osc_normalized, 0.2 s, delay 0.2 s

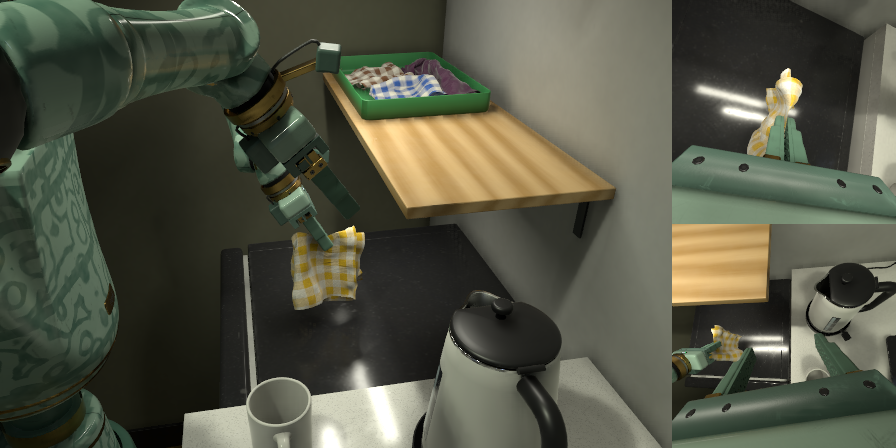R 464 -188 398, 56 10 -82, 17 -99 0, 82. L 507 98 155, 51 -13 -85, -3 -99 14, 3. Base. Camera 348 -768 679, 18 86 -48, 98 -21 -1

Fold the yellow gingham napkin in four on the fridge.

[0.000, 0.000, 0.000, 0.000, 0.000, 0.000, -0.48, 0.004, 0.064, -0.076, -0.175, 0.009, 0.001, 0.92, 0.000, 0.000, 0.000]
